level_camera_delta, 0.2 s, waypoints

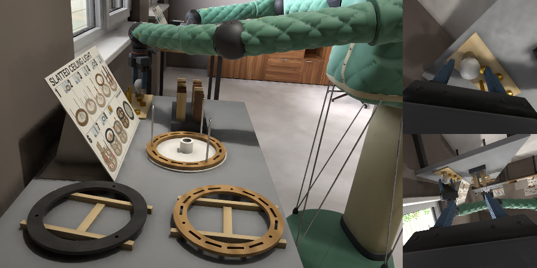R -43 286 1740, -8 42 -90, 100 -1 -9, 66. L -230 431 1451, 1 100 -1, 60 -1 -80, 67. Camera 1259, 3 41 91, 100 -8 0

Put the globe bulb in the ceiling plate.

R500500500 L499501501500500500500
